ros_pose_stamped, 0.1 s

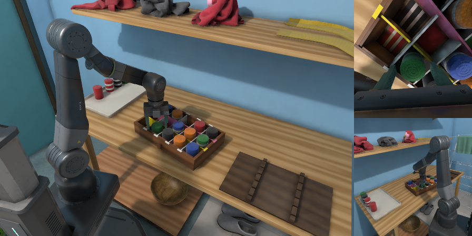R 380 -247 80, -1 0 -100, 34 -94 0, 74. Base. Camera -441 -540 768, 78 19 -60, 24 -97 1
pose: {position: {x: 0.3798, y: -0.2466, z: 0.0798}, orientation: {x: -0.985, y: -0.175, z: 0.003, w: 0.001}}
gripper: {position: 0.0736}
base: {forward: 0.0000, left: 0.0000, turn_left: 0.000}

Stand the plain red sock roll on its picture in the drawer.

pose: {position: {x: 0.3801, y: -0.2470, z: 0.0866}, orientation: {x: -0.985, y: -0.175, z: 0.003, w: 0.001}}
base: {forward: 0.0000, left: -0.0001, turn_left: 0.000}
